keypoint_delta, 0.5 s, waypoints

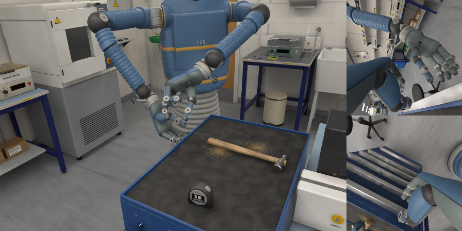R 11 621 1165, 78 1 -63, 0 100 0, 46, tips 26 39 198, 37 111 200, 7 112 200, -22 112 194. L -14 501 1092, -19 70 -69, 96 0 -27, 36, tips 26 -32 198, 27 -118 200, 11 -70 120, -19 -65 106. Camera 1540, -2 42 91, 100 5 0

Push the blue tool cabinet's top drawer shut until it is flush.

R433479542500503500500494499t500500500i500500500m500499500r500499500 L500500500501500500501500500t500500500i500501500m500500500r500500500
